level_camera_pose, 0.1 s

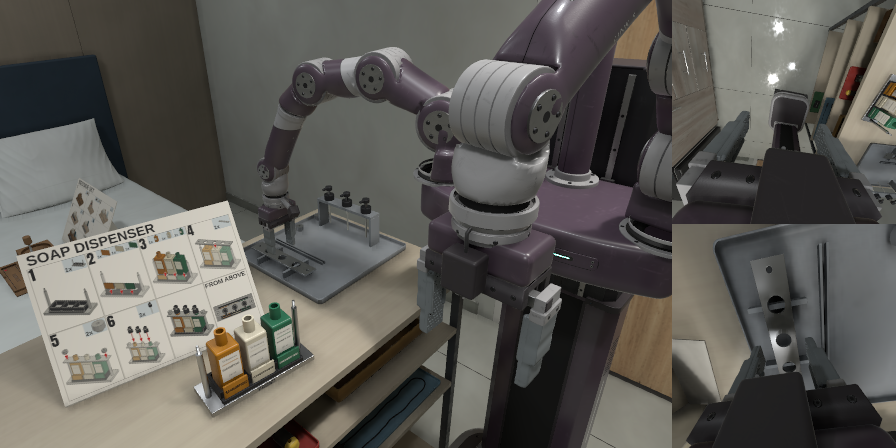R -177 624 1112, 0 100 0, 69 0 73, 59. L 123 309 347, 0 100 0, -69 0 73, 94. Base. Camera 692, -2 45 89, 100 4 0
R456656528500600500569500573059 L531577337500600500431500573094 B500500500

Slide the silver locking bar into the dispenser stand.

R456661528500600500569500572059
